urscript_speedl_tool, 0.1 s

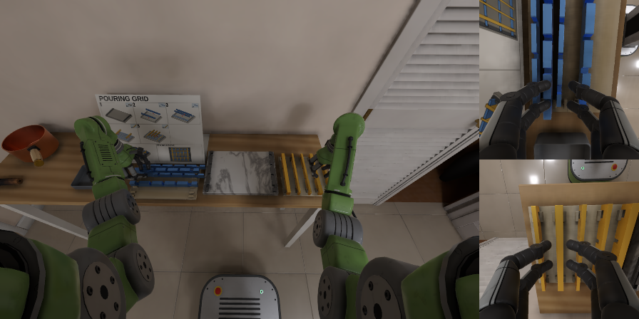R 329 644 417, 1 100 1, -100 1 1, 22, tips 18 -19 146, 18 19 146, -18 19 146, -18 -19 147. L -411 669 433, 22 98 0, -2 0 -100, 26, tips 18 21 147, 18 -20 146, -18 -21 147, -18 21 147. Base. Camera 712, 0 80 60, 100 0 0

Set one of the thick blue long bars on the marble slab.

speedl(in_tool([0.000, 0.000, 0.000, 0.00, 0.00, 0.00]), a=5) # right
rq_move(210) # right
set_thumb([0.000, 0.000, 0.000]) # right
set_index([0.000, 0.000, 0.000]) # right
set_middle([0.000, 0.000, 0.000]) # right
set_ring([0.000, 0.000, 0.000]) # right
speedl(in_tool([-0.065, -0.003, -0.016, 0.00, 0.00, 0.00]), a=5) # left
rq_move(201) # left
set_thumb([0.000, 0.000, 0.000]) # left
set_index([0.000, 0.000, 0.000]) # left
set_middle([0.000, 0.000, 0.000]) # left
set_ring([0.000, 0.000, 0.000]) # left
set_base([0.000, 0.000, 0.00])
